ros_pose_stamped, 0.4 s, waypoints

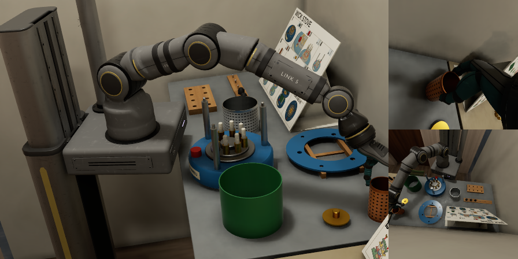R 674 -195 79, 0 0 -100, 86 -50 0, 52, tips 13 8 105, 20 72 105, 6 72 105. Base. Camera 451 -1140 734, -17 87 -46, 99 14 -10
pose: {position: {x: 0.6737, y: -0.1953, z: 0.0787}, orientation: {x: -0.867, y: -0.498, z: -0.001, w: 0.000}}
gripper: {position: 0.0518}
thumb: {thumb_x: 0.0130, thumb_y: 0.0076, thumb_z: 0.1046}
index: {index_x: 0.0199, index_y: 0.0716, index_z: 0.1055}
middle: {middle_x: 0.0057, middle_y: 0.0725, middle_z: 0.1053}
base: {forward: 0.0000, left: 0.0000, turn_left: 0.000}

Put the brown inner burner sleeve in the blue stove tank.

pose: {position: {x: 0.6656, y: -0.1904, z: 0.0969}, orientation: {x: -0.874, y: -0.487, z: 0.000, w: 0.000}}
gripper: {position: 0.0368}
thumb: {thumb_x: 0.0137, thumb_y: 0.0218, thumb_z: 0.1033}
index: {index_x: 0.0192, index_y: 0.0646, index_z: 0.1054}
middle: {middle_x: 0.0057, middle_y: 0.0646, middle_z: 0.1044}
base: {forward: 0.0001, left: -0.0002, turn_left: 0.000}
